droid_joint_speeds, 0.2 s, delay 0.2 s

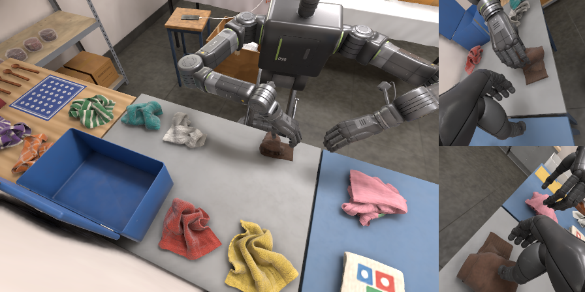R joints 92 30 -80 101 99 -61 -23, 457 17 865, 0 3 -100, 0 100 3, 49, tips 15 15 125, 21 79 125, 4 79 125, -13 79 122, -27 81 109. L joints 96 58 -72 105 109 -72 -29, 478 190 927, 0 0 -100, -26 97 0, 55, tips 14 -12 125, 21 -82 125, 4 -82 126, -13 -82 122, -28 -85 109. Torso joints 182. Base. Camera 964 -108 1514, -53 -14 -84, -25 97 0

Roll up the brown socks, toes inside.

[-0.19, 0.24, 0.11, 0.11, 0.07, 0.17, -0.21, 0.59, 0.000, 0.015, -0.001, 0.000, -0.006, 0.000, 0.000, 0.000, 0.000, 0.000, 0.000, 0.000, 0.000, 0.000, 0.000, 0.00, 0.00, 0.00, 0.00, 0.00, 0.00, 0.00, 0.42, 0.000, 0.000, 0.000, 0.000, 0.000, 0.000, 0.000, 0.000, 0.000, 0.000, 0.000, 0.000, 0.000, 0.000, 0.000, 0.000, 0.000, 0.000, 0.00]
